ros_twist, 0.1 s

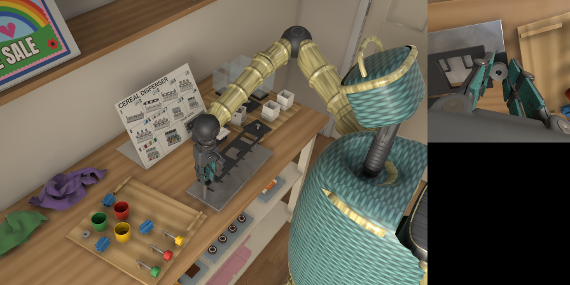R 568 -24 144, 0 1 -100, 44 90 1, 26. Base. Camera -26 795 1229, 42 -61 -67, -81 -59 3

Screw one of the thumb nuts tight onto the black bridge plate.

twist: {linear: {x: -0.002, y: 0.002, z: -0.003}, angular: {x: -0.01, y: 0.02, z: -2.01}}
gripper: {position: 0.016}
cmd_vel: {linear: {x: 0.000, y: 0.000}, angular: {z: 0.00}}
